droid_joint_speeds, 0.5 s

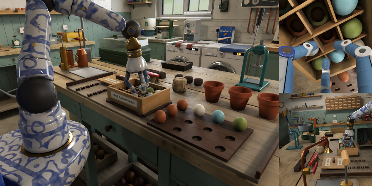R joints -45 33 -86 118 37 57 15, 415 -171 84, 8 -11 -99, 28 -95 12, 37, tips 0 -26 146, 23 13 146, -23 14 146. Torso joints 484. Base. Camera -300 -538 386, 83 43 -36, 46 -89 -2

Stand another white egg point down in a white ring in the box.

[-0.06, -0.04, -0.08, 0.05, -0.04, -0.01, -0.02, 0.73, 0.000, -0.005, 0.000, 0.000, 0.000, 0.000, 0.000, 0.000, 0.000, 0.000, 0.000, 0.000, 0.000]
